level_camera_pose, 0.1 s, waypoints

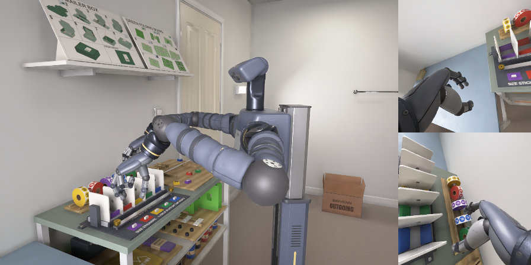R -300 346 1244, -9 99 8, -92 -6 -38, 87, tips 15 -4 124, 24 98 125, 6 98 125, -10 40 66, -21 39 59. L -195 300 735, 0 100 0, 100 0 2, 38, tips 15 -20 124, 24 -73 125, 6 -73 125, -10 -40 66, -22 -39 59. Base. Camera 492, 0 16 99, 100 0 0
R425586561491599508408494462087t500500500i500500500m500500500r500500500l500500500 L451575434500600500600500502038t500500500i500500500m500500500r500500500l500500500 B500500500

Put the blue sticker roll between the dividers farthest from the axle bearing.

R421587561491599510403494475087 L451575434500600500600500501038t500501500l501500499 B500500499
